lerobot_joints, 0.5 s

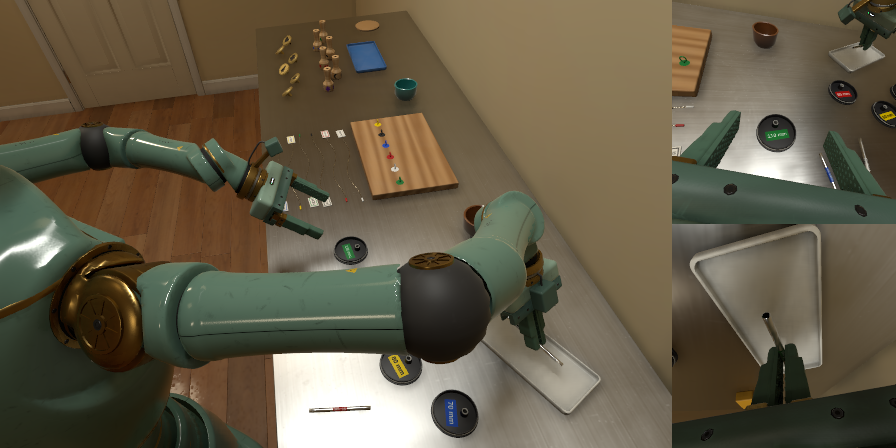R joints -33 109 13 83 -124 91 -83, 384 -661 46, -22 -42 -88, 89 -45 0, 5. L joints 80 -2 -84 93 57 -53 -133, 447 -248 107, 29 -79 -54, -94 -35 0, 88. Torso joints 294. Camera -55 -570 691, 60 34 -72, 44 -90 -6
{"right_j1.pos": -33.0, "right_j2.pos": 109.2, "right_j3.pos": 12.9, "right_j4.pos": 83.3, "right_j5.pos": -123.8, "right_j6.pos": 91.4, "right_j7.pos": -83.1, "right_grip.pos": 4, "left_j1.pos": 79.6, "left_j2.pos": -1.5, "left_j3.pos": -84.0, "left_j4.pos": 93.4, "left_j5.pos": 57.0, "left_j6.pos": -52.8, "left_j7.pos": -132.8, "left_grip.pos": 80, "t1.pos": 294.0}

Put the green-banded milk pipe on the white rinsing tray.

{"right_j1.pos": -38.5, "right_j2.pos": 109.1, "right_j3.pos": 14.9, "right_j4.pos": 81.9, "right_j5.pos": -122.4, "right_j6.pos": 87.2, "right_j7.pos": -80.7, "right_grip.pos": 0, "left_j1.pos": 79.6, "left_j2.pos": -1.5, "left_j3.pos": -84.0, "left_j4.pos": 93.4, "left_j5.pos": 57.0, "left_j6.pos": -52.8, "left_j7.pos": -132.8, "left_grip.pos": 80, "t1.pos": 293.9}
